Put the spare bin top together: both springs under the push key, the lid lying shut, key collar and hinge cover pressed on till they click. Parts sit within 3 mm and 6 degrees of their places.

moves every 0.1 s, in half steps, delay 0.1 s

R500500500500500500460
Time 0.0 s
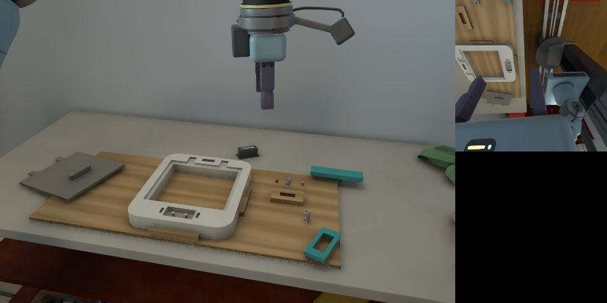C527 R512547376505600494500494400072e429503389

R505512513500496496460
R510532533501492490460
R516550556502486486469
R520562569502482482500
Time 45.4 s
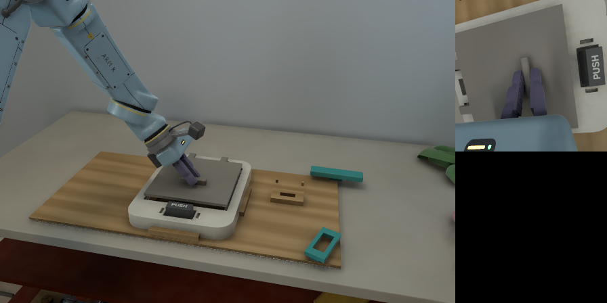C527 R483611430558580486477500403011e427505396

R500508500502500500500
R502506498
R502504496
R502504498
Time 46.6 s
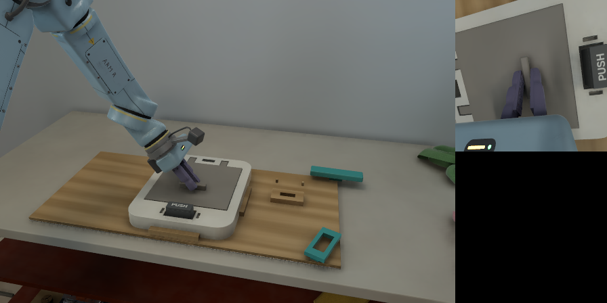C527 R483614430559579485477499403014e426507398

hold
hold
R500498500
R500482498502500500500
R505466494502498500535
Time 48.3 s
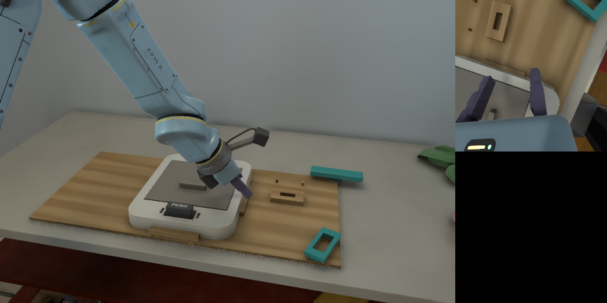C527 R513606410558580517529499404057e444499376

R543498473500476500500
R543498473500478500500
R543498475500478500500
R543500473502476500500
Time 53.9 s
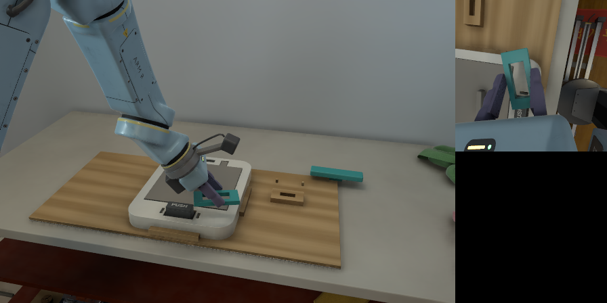C527 R493604402560580501502500400037e450495360

R424504513500534502500
R445510510500526502500
R465516506500518500500
R483514504
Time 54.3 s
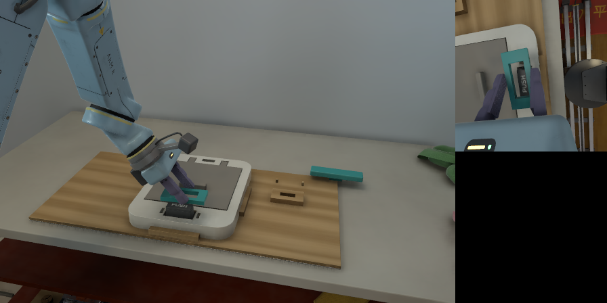C527 R479606405558580488480500402037e448496367

R496508502
R500504500
hold
hold
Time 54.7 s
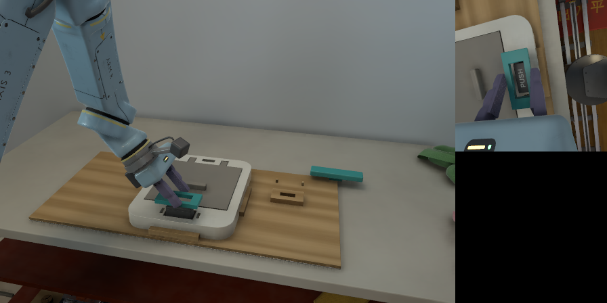C527 R478608405558580487478500402037e448497369

R500500500
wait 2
R500506500498502500500
R502514500
R502518502
R500514500
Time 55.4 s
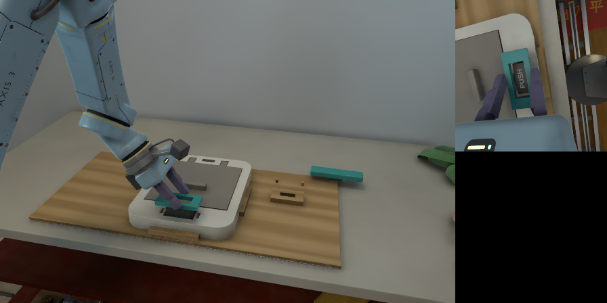C527 R478610405558580486477499403037e450499371

R500514500e515510506
R500514498
R500512500
R498510500
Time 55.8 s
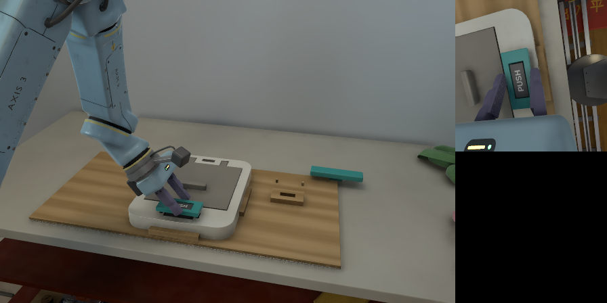C527 R478612405558580486477499403037e453501372

R500508500
R500506500
R500504500
hold
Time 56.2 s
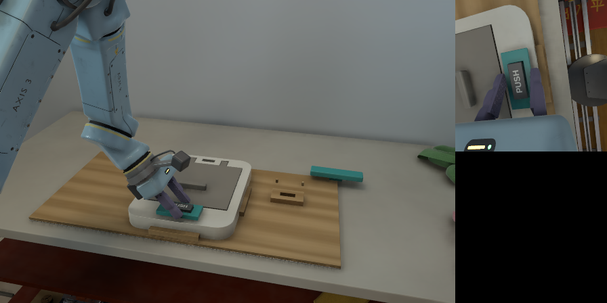C527 R478614405558580486477499403037e454502373

R500502500
hold
hold
R502508498
R504516498
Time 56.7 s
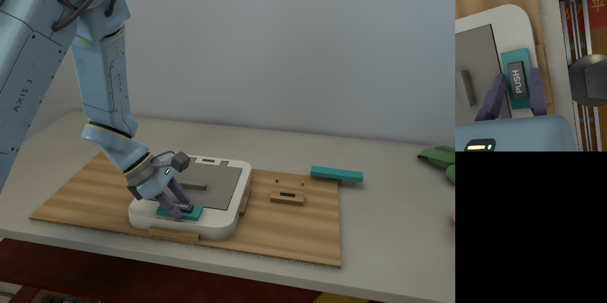C527 R478614405558580486477500403037e454502374

R504520498
R506524499
R506526499
R506524499
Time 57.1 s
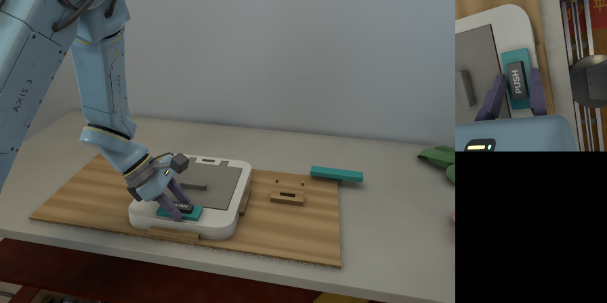C527 R478615405560579487477501403037e454502374

R502512498
R500502500
R498498500
R500496500
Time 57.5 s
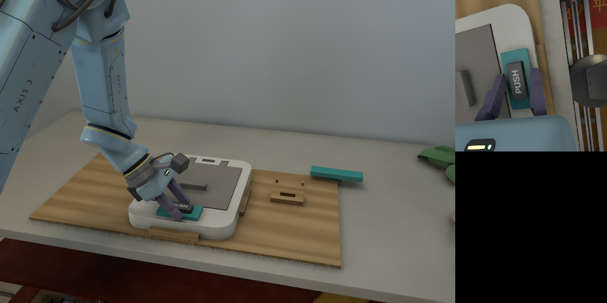C527 R478614405559580487477500403037e453502374

R500496500
hold
R498498500498500504500
hold
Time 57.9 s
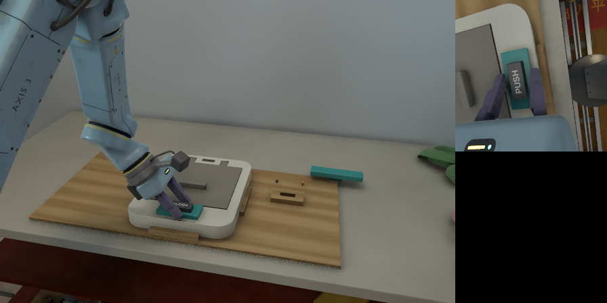C527 R478614405558580486477499403037e453502373

hold
hold
R500504500
R500506500500500500511
hold
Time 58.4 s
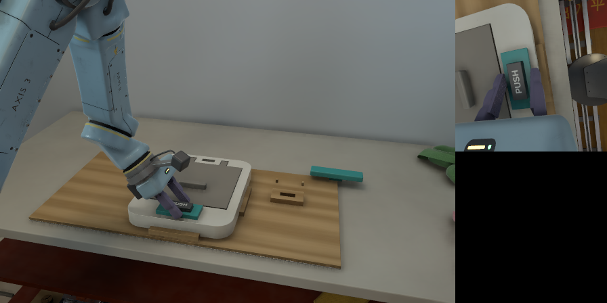C527 R478614405558580486477500403037e453502374

R500502498
hold
R500498500
R500482498
